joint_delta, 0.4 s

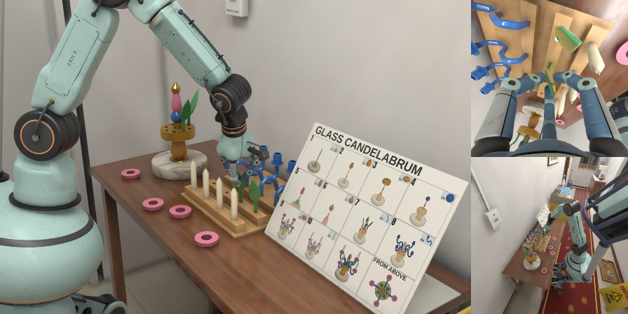R joints 50 15 117 38 45 129, 321 -277 115, 26 16 -95, -87 46 -16, 16, tips 0 -16 147, 14 8 147, -14 8 147. Torso joints 175. Base. Camera -538 -1146 669, 65 66 -38, 71 -70 -1

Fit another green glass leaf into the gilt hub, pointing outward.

R500501500501499499484t500501499i493496500m508496499 B500500500
